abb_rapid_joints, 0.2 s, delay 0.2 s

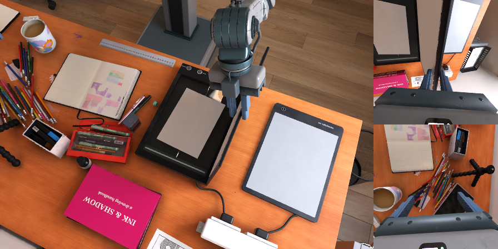R joints 41 7 78 21 -108 88, 719 -245 949, 19 24 -95, 97 9 22, 110. L joints 36 33 88 14 -104 -12, 667 541 1018, 32 30 -90, 0 95 31, 20. Torso joints 783. Camera 969 563 1622, -34 -19 -92, -40 92 -4
T_ROB_R: MoveAbsJ [41.2,6.6,78.2,21.0,-107.8,87.8], vmax, fine, tool0;
T_ROB_R: g_MoveTo 110.0;
T_ROB_L: MoveAbsJ [36.4,32.5,88.1,14.4,-104.0,-11.6], vmax, fine, tool0;
T_ROB_L: g_MoveTo 19.8;
Set_torso [782.9];

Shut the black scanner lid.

T_ROB_L: MoveAbsJ [35.3,13.9,93.1,-15.4,-109.6,-17.3], vmax, fine, tool0;
T_ROB_L: g_MoveTo 15.3;
